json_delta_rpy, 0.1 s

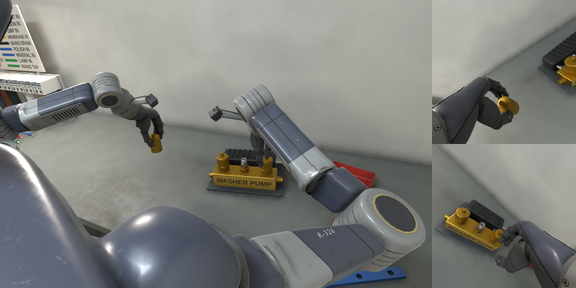R 579 -55 156, 0 0 -100, 98 21 0, 27, tips 15 26 124, 24 68 126, 6 68 125, -10 40 67, -21 39 60. L 511 286 177, 0 0 -100, -96 -26 0, 31, tips 16 -24 124, 24 -70 125, 6 -70 125, -11 -43 56, -22 -42 51. Base. Camera -1 -333 594, 69 51 -51, 54 -84 -11

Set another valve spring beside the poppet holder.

{"right": {"position": {"x": 10.0, "y": 21.1, "z": 0.2}, "rotation": {"roll": 0.1, "pitch": -0.2, "yaw": -1.4}}, "left": {"position": {"x": 0.4, "y": 0.4, "z": -0.1}, "grip": 0.16}}
